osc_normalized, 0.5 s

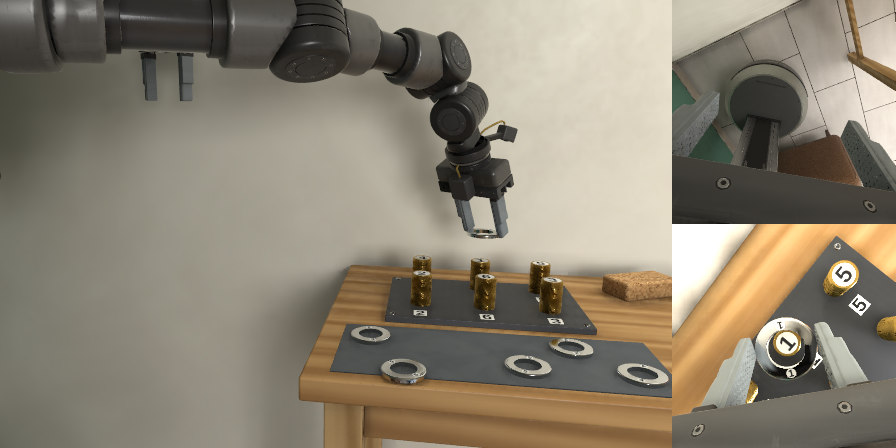R 766 -482 118, 42 -2 -91, -5 -100 0, 54. L 456 -15 330, 0 0 -100, 0 -100 0, 110. Camera -87 -970 319, 70 69 -21, 70 -71 1

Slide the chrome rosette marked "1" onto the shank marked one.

[0.006, 0.014, -0.250, 0.000, 0.000, 0.000, 0.22, 0.000, 0.000, 0.000, 0.000, 0.000, 0.000, -1.00]
